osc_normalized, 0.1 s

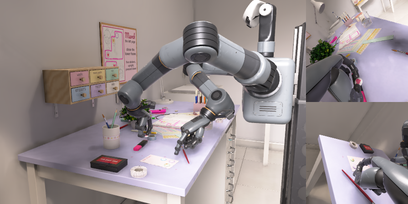R 309 238 29, 8 4 -100, 84 53 9, 0, tips 35 77 95, 29 109 121, 6 40 65, -13 38 59. L 512 188 52, 0 1 -100, -1 100 1, 6, tips 17 -30 107, 25 -60 109, 6 -44 70, -13 -40 63. Base. Camera 155 1147 376, 31 -94 -17, -95 -31 -2

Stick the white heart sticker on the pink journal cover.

[-0.006, -0.071, 0.008, 0.002, 0.007, 0.105, 1.00, 0.000, 0.000, 0.000, 0.000, 0.000, 0.000, 0.000, 0.000, 0.000, 0.000, 0.000, 0.000, 0.003, -0.136, 0.011, -0.002, -0.003, 0.013, 0.95, -0.004, 0.003, 0.006, 0.000, 0.000, 0.000, 0.000, 0.000, 0.000, 0.000, 0.000, 0.000, 0.000, 0.000, 0.000]
